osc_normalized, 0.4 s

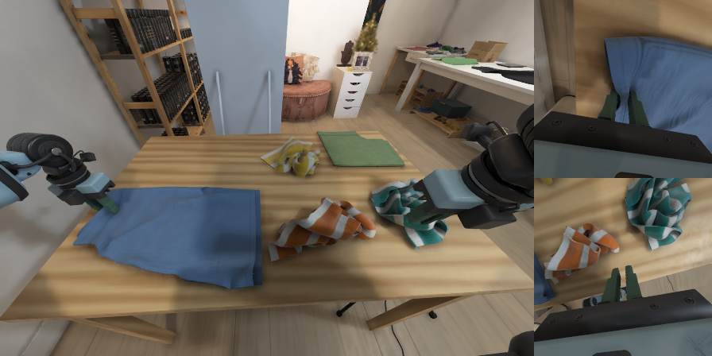R 388 -309 440, 26 -3 -97, -13 -99 0, 11. L 584 416 297, -1 -8 -100, -7 -99 8, 19. Base. Head -6 43. Camera 226 -9 717, 73 -7 -68, -10 -100 0

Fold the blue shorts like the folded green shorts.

[0.000, 0.000, 0.000, 0.000, 0.000, 0.000, 0.80, 0.000, -0.008, 0.001, 0.014, -0.003, 0.001, 0.67, 0.000, 0.000, 0.000, 0.000, 0.000]
